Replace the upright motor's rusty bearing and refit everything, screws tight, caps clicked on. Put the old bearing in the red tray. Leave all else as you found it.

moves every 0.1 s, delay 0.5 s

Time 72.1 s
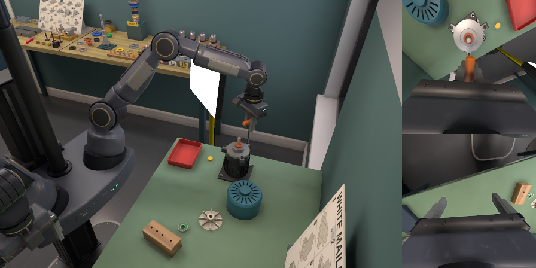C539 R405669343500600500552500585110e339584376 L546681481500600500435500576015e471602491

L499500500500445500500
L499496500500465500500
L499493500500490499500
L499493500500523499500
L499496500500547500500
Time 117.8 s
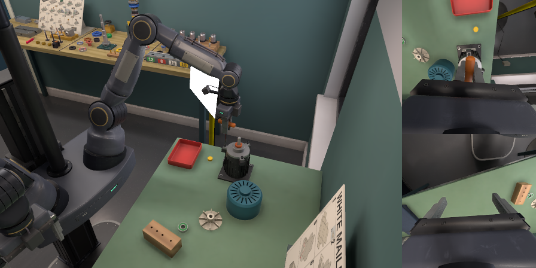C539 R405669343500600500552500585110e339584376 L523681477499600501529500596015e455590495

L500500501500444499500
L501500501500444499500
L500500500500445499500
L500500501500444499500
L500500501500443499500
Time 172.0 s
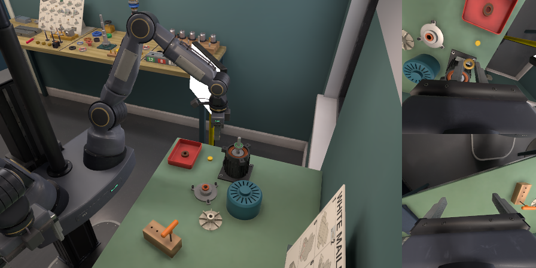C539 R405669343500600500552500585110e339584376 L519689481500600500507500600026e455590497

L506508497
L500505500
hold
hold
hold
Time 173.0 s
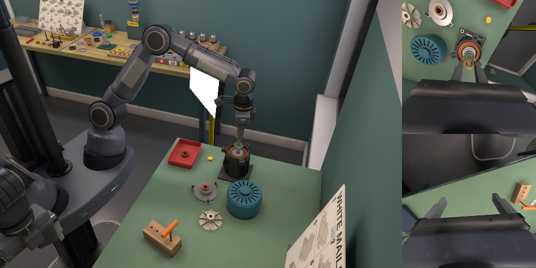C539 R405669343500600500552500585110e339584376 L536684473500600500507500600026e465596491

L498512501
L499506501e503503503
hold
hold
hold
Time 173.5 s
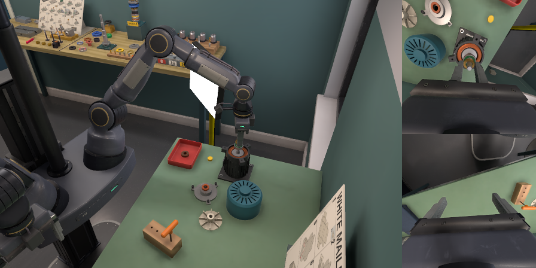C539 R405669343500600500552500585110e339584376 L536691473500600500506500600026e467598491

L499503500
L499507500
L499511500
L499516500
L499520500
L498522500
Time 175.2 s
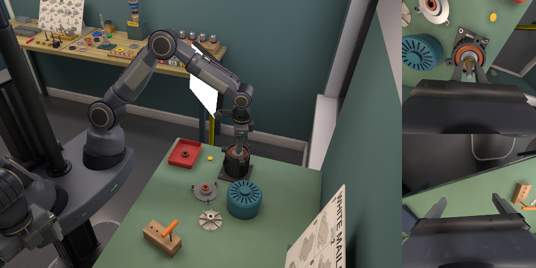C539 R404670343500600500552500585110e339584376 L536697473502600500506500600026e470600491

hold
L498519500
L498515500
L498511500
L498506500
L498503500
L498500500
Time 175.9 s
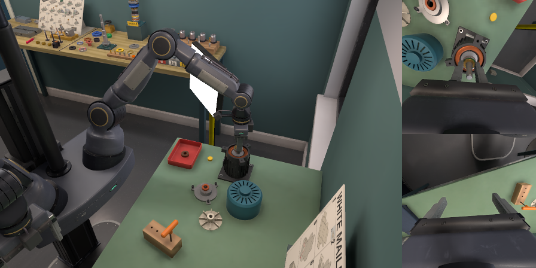C539 R404670343500600500552500585110e339584376 L536698473502600500506500600026e470601491

hold
hold
L499500500500500500515
hold
hold
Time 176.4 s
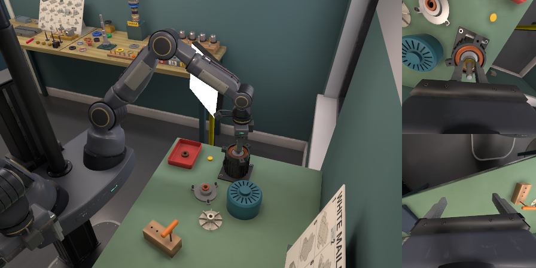C539 R405669343500600500552500585110e339584376 L536698473501600500506500600026e470600491

hold
hold
hold
hold
hold
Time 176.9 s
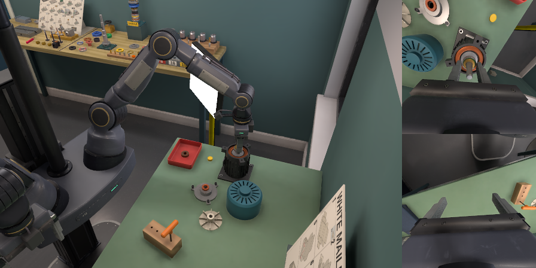C539 R405669343500600500552500585110e339584376 L536698473501600500506500600042e470600491

L499499501
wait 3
L499493500500500500520
L499485500
L499472500
L498464500
L497465499
L494473496
L485487488
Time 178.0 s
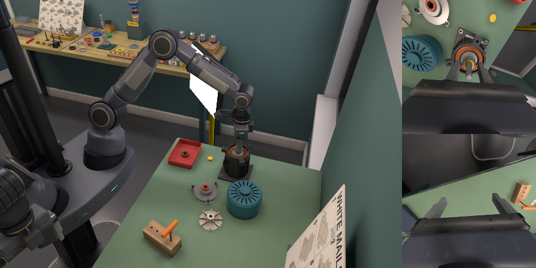C539 R405669343500600500552500585110e339584376 L536696473501600500506500600042e469599491

L476499479
L471512475
L469520474
L468526474
L469528475
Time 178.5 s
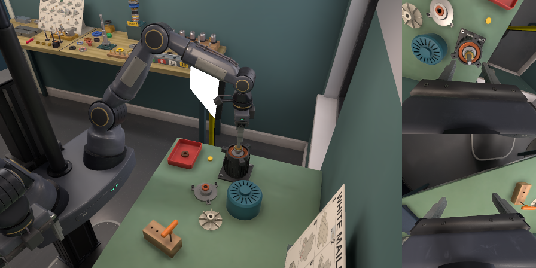C539 R405669343500600500552500585110e339584376 L535680472501600500506500600062e462594492

L471534476
L475538479
L479539483
L479539484
L482535486
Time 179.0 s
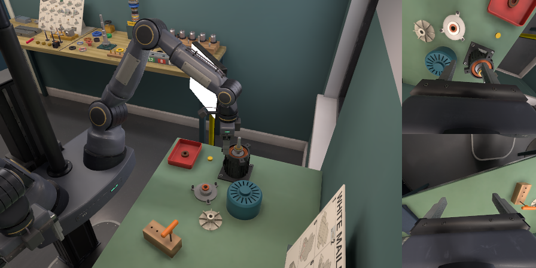C539 R405669343500600500552500585110e339584376 L519690458501600501506499600062e459592489

L487528490
L492520495
L497512498
L499505500
hold
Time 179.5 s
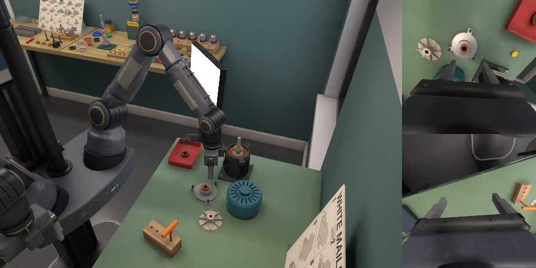C539 R405669343500600500552500585110e339584376 L507710448500600501506499600062e465595480

hold
hold
L499507501
L499515501500501501500
L499520500
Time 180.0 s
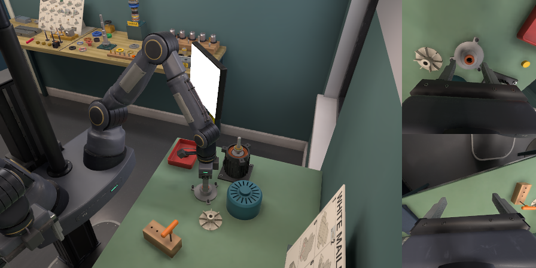C539 R405669343500600500552500585110e339584376 L504718445501600500506500600062e468598477

L499519500
L499516501
L499509500
L500504500
hold
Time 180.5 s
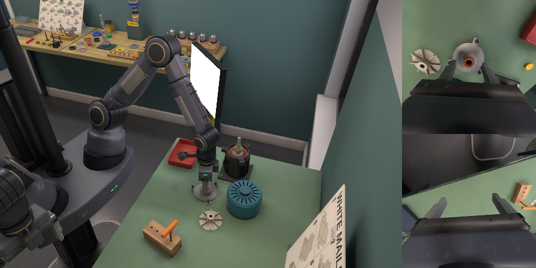C539 R405669343500600500552500585110e339584376 L504724445499600500507500600062e471601475

hold
hold
L499499500500500500460
L499498500499500500460
L499498500499500499460
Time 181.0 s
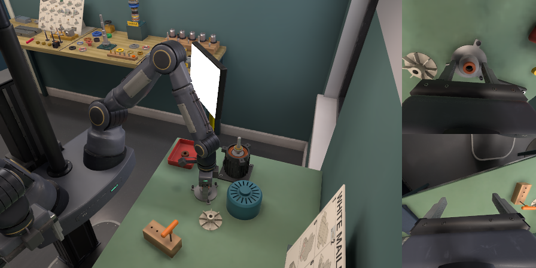C539 R405669343500600500552500585110e339584376 L504729445500600500507500600062e474604473

L499499501500500499460
L499500500500500500490
L499500500500500500490
L499500500500500500490
hold
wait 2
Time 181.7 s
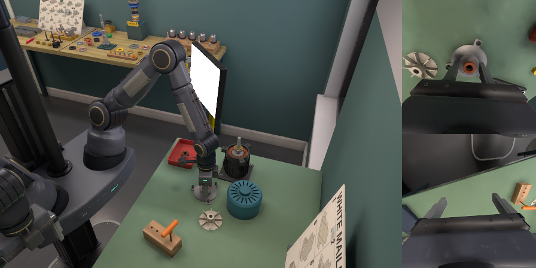C539 R405669343500600500552500585110e339584376 L504728445500600500507500600047e473603474

L499500501
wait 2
L499494501
L499487501
L501473501
L503461503
L506453505e480482522
L508451508
L509449509
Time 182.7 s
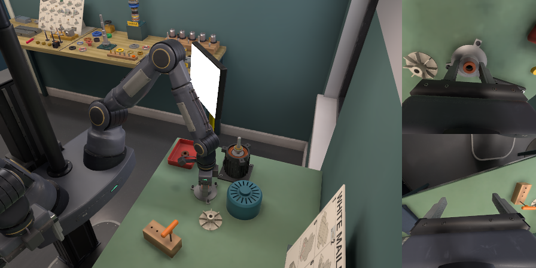C539 R405670343500600500552500585110e339584376 L504727445500600500507500600047e473603474

L508451508
L510453509
L513458512
L519463517
L525466522
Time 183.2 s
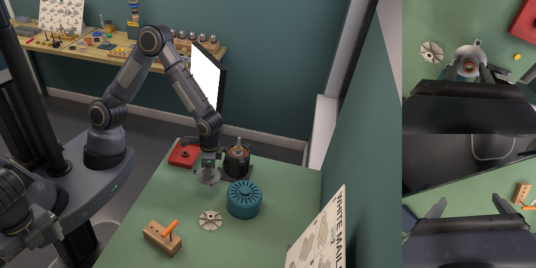C539 R405669343500600500552500585110e339583376 L507703448500600500507500600047e461593485

L526474524
L526481524
L529490526
L532497529
L528501526
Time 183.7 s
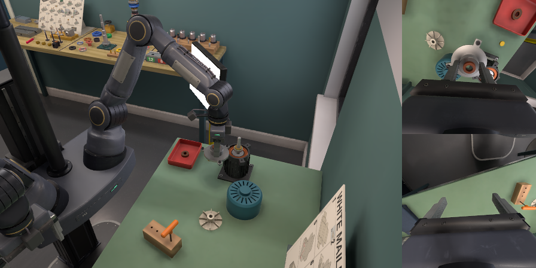C539 R405669343500600500552500585110e339583376 L517681456500600499507501600047e455589491

L522504521
L512512512
L504520505
L500524501
L499523500
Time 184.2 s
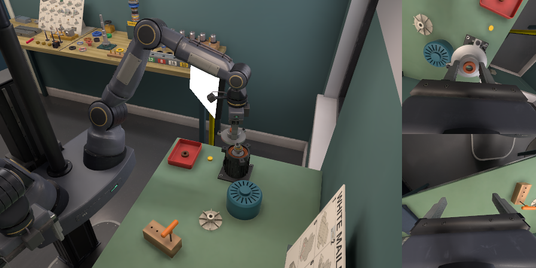C539 R405669343500600500552500585110e339583376 L532676470500600499507501600047e461593492

L498518500
L499511500
L499505500
L499502500
hold
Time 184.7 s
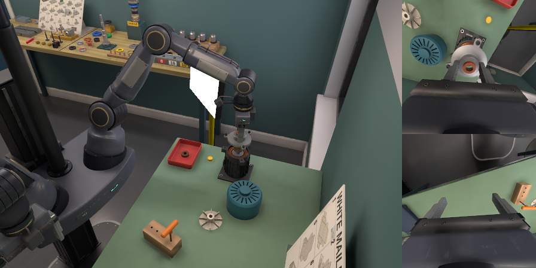C539 R405669343500600500552500585110e339583376 L536687473500600500507500600047e466597491

hold
L499500500
L499502500500499499500
L499505500
L499508500
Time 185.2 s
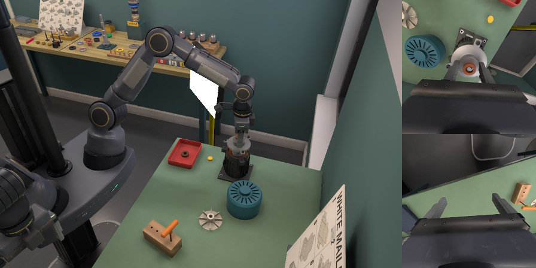C539 R405669343500600500552500585110e339583376 L536690473500600500507500600047e467598491

L499513500
L499516500
L499516500
L499515500
L499514500
L499513500
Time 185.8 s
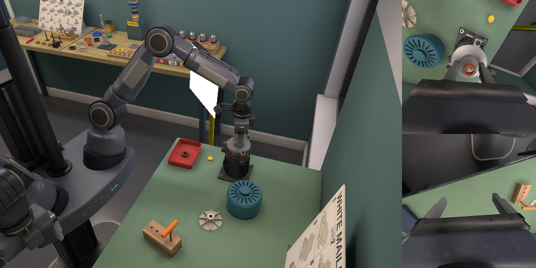C539 R405669343500600500552500585110e339583376 L536692473501600500506500600047e468598491

L499511500
L499511500
L499509500
L499505500
L499502500
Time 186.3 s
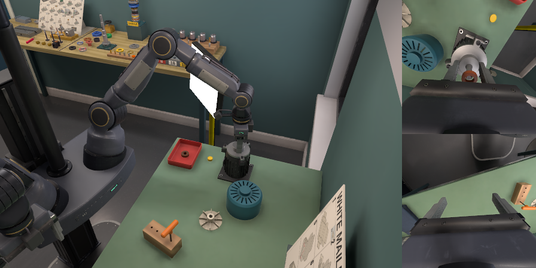C539 R405669343500600500552500585110e339583376 L536698473501600500506500600047e470600490

L499500500
L499499500
hold
hold
L499499500500500501515
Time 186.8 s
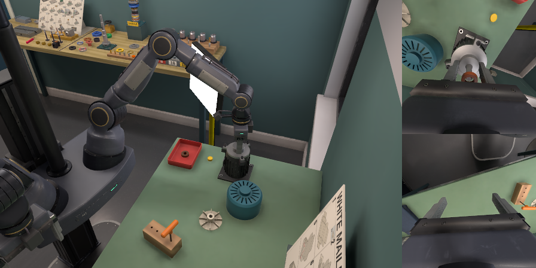C539 R405670343500600500552500585110e339583376 L536698473501600500506500600047e470600490

hold
hold
hold
hold
hold
hold
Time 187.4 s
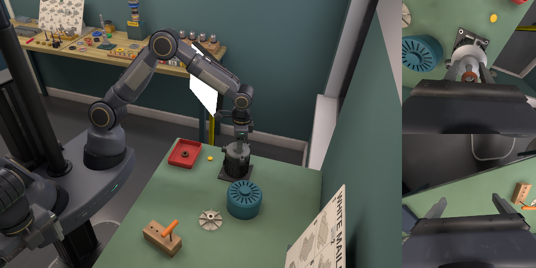C539 R405669343500600500552500585110e339583376 L536698473500600500506500600054e470600490

hold
L499492500
L499484500
L499475500
L498471500
L498475500
L499484501
L499493501
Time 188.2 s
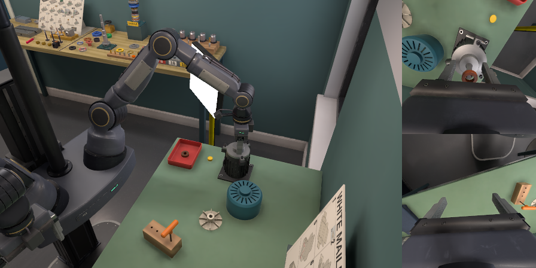C539 R405669343500600500552500585110e339583376 L536696473500600500506500600062e470600490

hold
hold
L499499500500500499460
L499499500500500499460
L499499500500500500460
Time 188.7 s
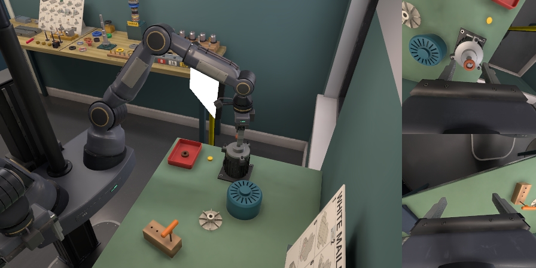C539 R405669343500600500552500585110e339583376 L536685473500600500506500600062e466597491

hold
hold
L499500500499500500460
L499499500499500500465
L499499500
hold
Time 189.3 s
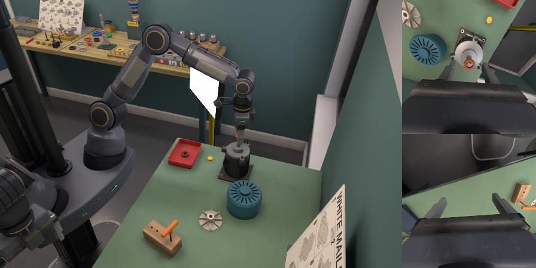C539 R405669343500600500552500585110e339583376 L536685473501600500506500600062e465596491

hold
hold
hold
L499501500
L499503500
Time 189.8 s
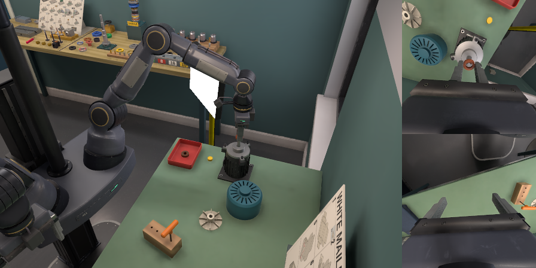C539 R405669343500600500552500585110e339583376 L536685473500600499506501600027e465596492

L499508500
L499515500
L499521501
L498524500
L498522500
L498520500
L498516500
L499512500
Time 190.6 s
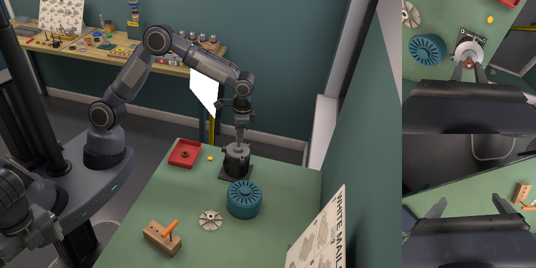C539 R405669343500600500552500585110e339583376 L536688473501600499506501600027e466597491

L498507500
L498504500
L498502500
L498500500
hold
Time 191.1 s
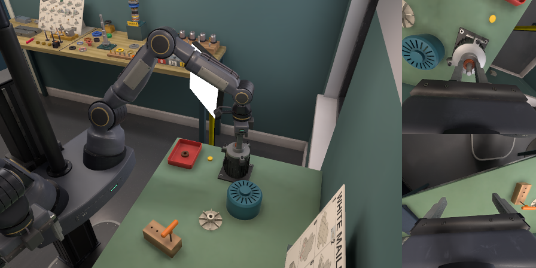C539 R405669343500600500552500585110e339583376 L536695473501600499506501600027e469599491

hold
hold
L499500500500500500515
hold
hold
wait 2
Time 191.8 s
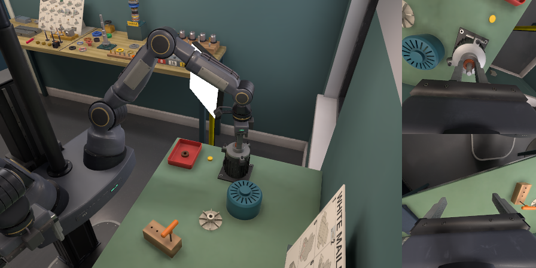C539 R405669343500600500552500585110e339584376 L536695473501600499506501600027e469599491

L499499501
hold
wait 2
L499491500
L499482500
L499471500
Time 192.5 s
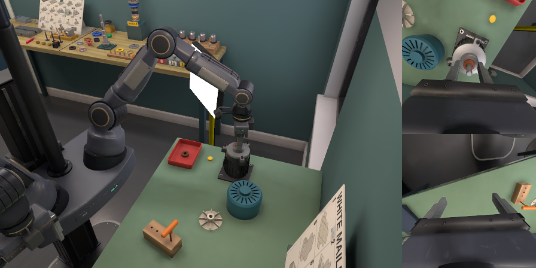C539 R405669343500600500552500585110e339583376 L536695473501600499506501600042e469599491

L498465499500501500500
L494472493500506500500
L488484484500512500500
L479496472500520500500
L473502462500526500500
L469505458500530500500
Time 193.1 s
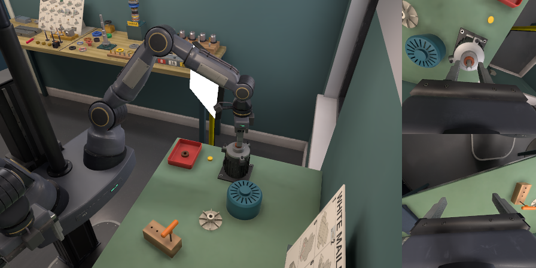C539 R405669343500600500552500585110e339583376 L536686473501600499506501600042e465596491

L468505457500531500500
L468506456500532500500
L468506455500532500500
L469506457500531500500
L468506456500532500500
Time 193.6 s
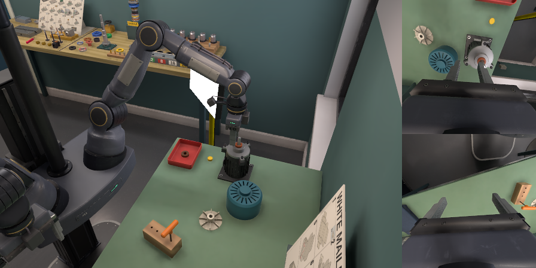C539 R405669343500600500552500585110e339583376 L526681459500600499538501592042e460592490

L469505456500531500500e507505487
L469505456500531500500
L469506457500531500500
L468506456500532500500
L468506456500531501500
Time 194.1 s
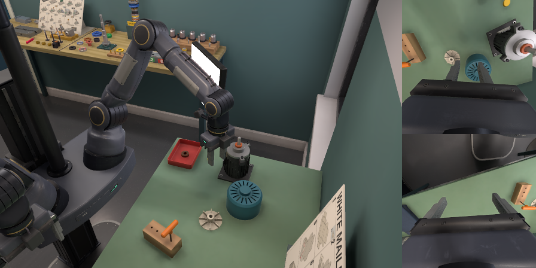C539 R405669343500600500552500585110e339583376 L510685435500600500584500555042e460592484

L469506457499531501500
L469506457499531500500
L471505459500530499500
L473505464500526500500
L478505470499521500500
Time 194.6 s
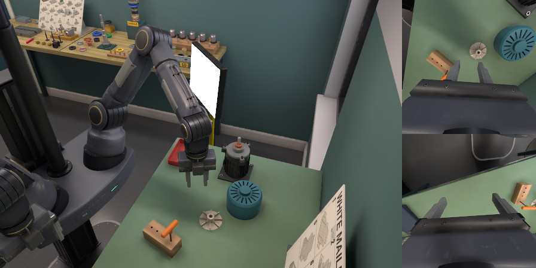C539 R405669343500600500552500585110e339584376 L493688411500600500600500499042e464595473

L487507482499513500500
L494508493500506500500
L498507498
L499504500499500500500
hold
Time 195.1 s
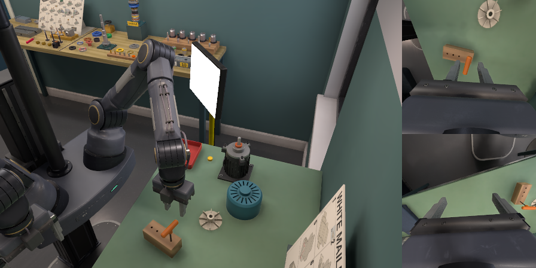C539 R405670343500600500552500585110e339584376 L478691389500600500585501448042e466601459

L500500502
L500500502
hold
hold
hold
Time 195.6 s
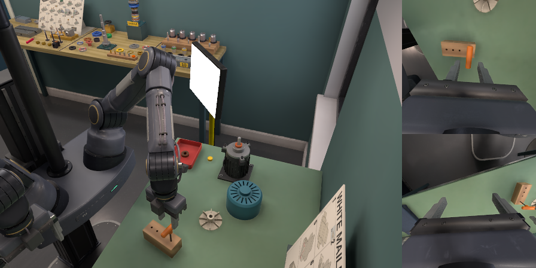C539 R405670343500600500552500585110e339584376 L475695385500600500580500440042e467602456

L499501501500493500500
L500502501500484500500
L500503501500471500500
L500504501500460500500
L499505501500454500500
L499505501500452500500
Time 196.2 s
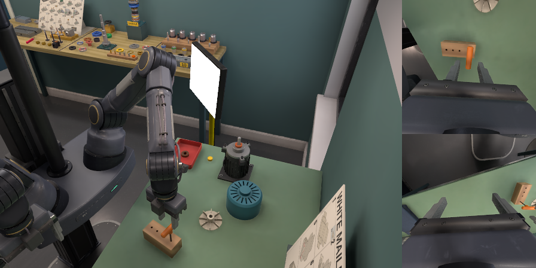C539 R405670343500600500552500585110e339584376 L475695386500600500581500441042e467602456

L500505502500451500500
L500505502500451500500
L500505501500451500500
L500505501500451500500
L499505501500452500500
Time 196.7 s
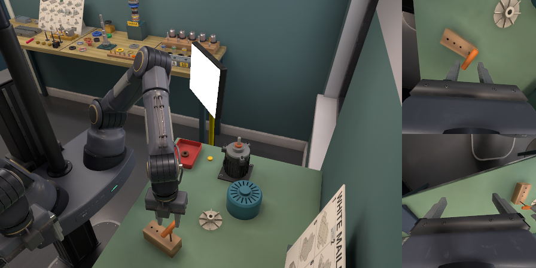C539 R405670343500600500552500585110e339584376 L476698386500600500600500503042e462600452

L499505501500451500500
L500505501500450500500
L500507501500450500500e490499490
L499509502500450500500e490500489
L499512502500452500500
